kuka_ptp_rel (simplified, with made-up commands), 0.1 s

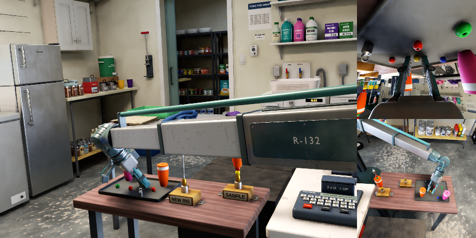R joints 24 82 246 246 -35 -87 99, 843 -502 804, -29 -50 -82, 87 -50 0, 25. Torso joints 636. Camera 169 520 1229, 45 -88 -16, -89 -45 -5

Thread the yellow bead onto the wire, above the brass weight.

GRIP(9.9)
